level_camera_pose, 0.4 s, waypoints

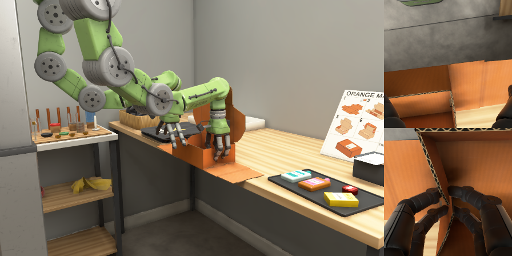R 96 355 1164, 2 100 1, -54 0 84, 0, tips 18 -7 146, 18 6 141, -18 7 146, -18 -6 146. L -98 332 1290, -3 100 6, -43 -7 90, 126, tips 19 101 127, 18 -102 129, -18 -112 119, -18 100 130. Base. Camera 1211, 0 21 98, 100 1 0
R524589541502600501446500584000t500500500i500500500m500500500r500500500 L476583573497600506457493590126t500500500i500500500m500500500r500500500 B500500500

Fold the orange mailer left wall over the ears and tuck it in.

R524592541500600500445500584000t500525485i500472481m500463474r500537474 L474583573497600506457493590126t500499500m500501497r500503497
